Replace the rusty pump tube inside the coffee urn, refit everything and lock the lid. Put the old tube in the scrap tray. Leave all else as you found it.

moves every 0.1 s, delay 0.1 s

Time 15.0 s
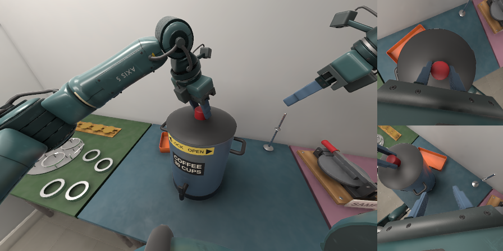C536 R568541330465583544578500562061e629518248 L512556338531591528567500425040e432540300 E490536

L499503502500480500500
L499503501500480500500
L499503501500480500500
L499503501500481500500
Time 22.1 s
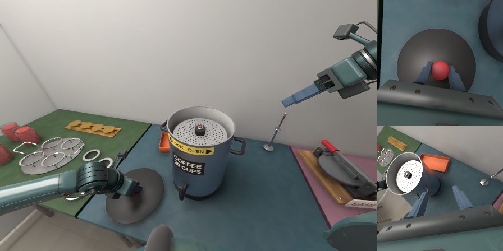C536 R569544333454578543582517555061e632531251 L448628320516591539592501461040e377564259 E490536

R482511509495500509500e499527527
R475511510494499508500e495527531
R469509510494498507500e492522535 Le501499501
R464507509494496505500e489516538
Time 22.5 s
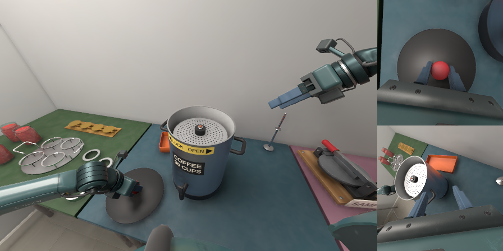C536 R562549336444574537578532553061e631543262 L448628320516591539592501461040e377564259 E490536

R460504507495495502500e485511540
R457502506495495500500e482504541
R455500504496494497500e479496541
R455499501498494495500e476491540
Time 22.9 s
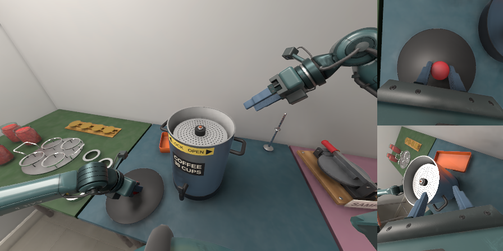C536 R545552340439575527573540555061e625548279 L448629320516591539592501461040e377564259 E490536

R457498500499495493500e475485536 L499503499500500500500e500501500
R460497498500496491500e474479532 Le500501500
R464496498502497489500e473474528
R468497497503498489500e473471523
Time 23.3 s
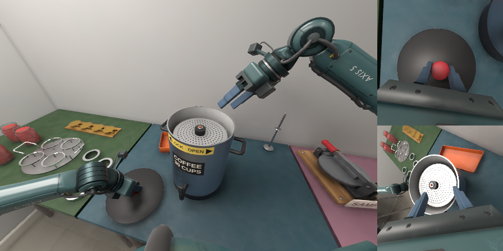C536 R527551339445581521573534560061e614541295 L448628320516591539592501461040e377563259 E490536

R473497497504499489500e475472518
R478497498504500489500e476472514
R482497499504501489500e478472510
R487497500505501490500e481474506
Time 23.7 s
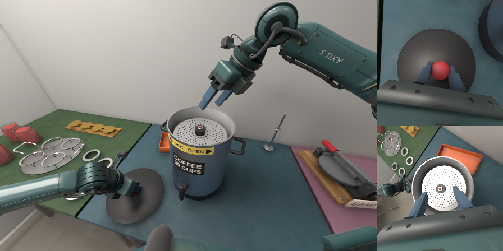C536 R515550338460588524576518563061e603530303 L448628320516591539592501461040e377563259 E490536

R490497500505501492500e485478503
R493497500504501494500e488484502
R495498500503501495500e490489502
R497499500502501497500e494493501
